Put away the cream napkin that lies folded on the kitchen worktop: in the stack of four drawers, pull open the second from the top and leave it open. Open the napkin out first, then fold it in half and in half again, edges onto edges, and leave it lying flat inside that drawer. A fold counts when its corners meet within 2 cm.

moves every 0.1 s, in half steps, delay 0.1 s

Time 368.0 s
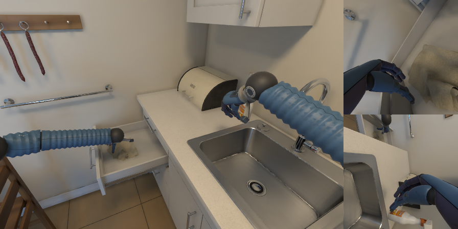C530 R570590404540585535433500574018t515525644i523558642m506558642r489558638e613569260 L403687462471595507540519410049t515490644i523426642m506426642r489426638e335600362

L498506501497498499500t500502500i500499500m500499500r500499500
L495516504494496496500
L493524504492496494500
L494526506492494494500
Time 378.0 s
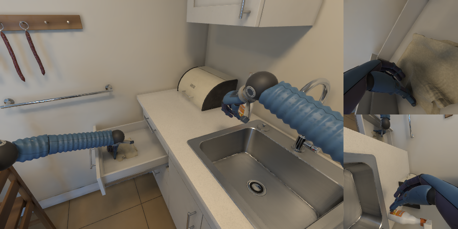C530 R570590404540585535433500574018t515525644i523558642m506558642r489558638e613569260 L402702463478597492547503412060t516496644i524421643m506421642r490421638e340608364

Li499500500
L499496498
Li500500499
Lt499500500i500500499
hold
Lt499502500i500498500m500498500r500498500
L501502497
L501510497r500498500
L501508497503500501500t500503499i500497500m500498500r500497500
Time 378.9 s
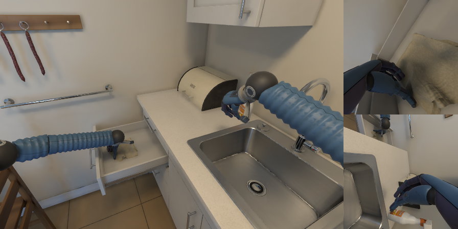C530 R570589404540585535433500574018t515525644i523558642m506558642r489558638e613569260 L402702463478597492547504412063t515498643i523420642m506419642r490419638e340608364

Li500496500m500498500
L499508496t502505499i500494501m500496500r500496500
Lt502503500i500496501m500499500r500499500
Lt503507499i501493501m500496500r500496500
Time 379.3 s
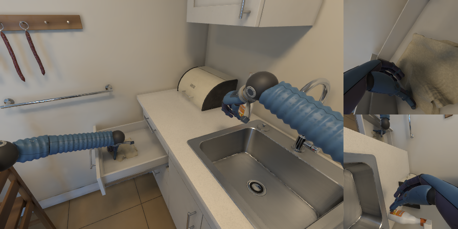C530 R570590404540585535433500574018t515525644i523558642m506558642r489558638e613569260 L403702463478597493547504412068t513500643i523417642m506417642r490416638e341608364

Lt503504499i501494500m500499500r500499500
Lt503507498i501491500m500495500r500496500
Lm500498500r500498500
Lt503509498i501490500m500495500r500495500
